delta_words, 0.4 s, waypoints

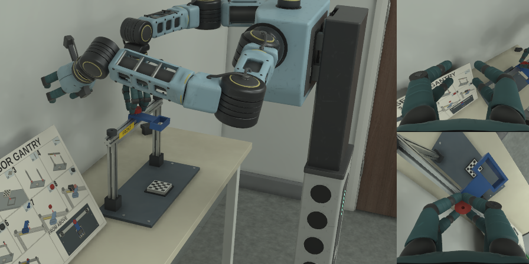R -146 665 1681, 1 100 0, 40 0 -91, 0, tips 19 -8 130, 19 4 129, -19 14 130, -19 -13 130. L -301 523 1414, -52 57 64, 78 0 63, 38, tips 18 27 131, 19 -27 131, -19 -27 131, -19 27 131. Base. Camera 924, 2 40 92, 100 -4 0

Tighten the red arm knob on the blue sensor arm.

R right 0 tipaway 1 cw 64 open 1t500506498i500491495m500488495r500511495 L right 0i500500501m500501500r500500500 B500500500
